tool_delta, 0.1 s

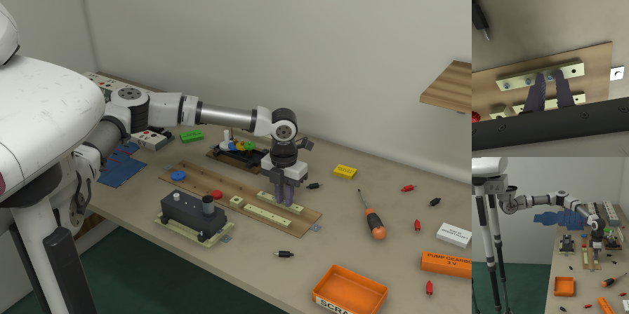R 74 863 1109, 0 100 -1, 80 -1 -60, 17. Camera 892, -3 55 84, 100 6 0

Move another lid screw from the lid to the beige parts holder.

R499500495500500500506
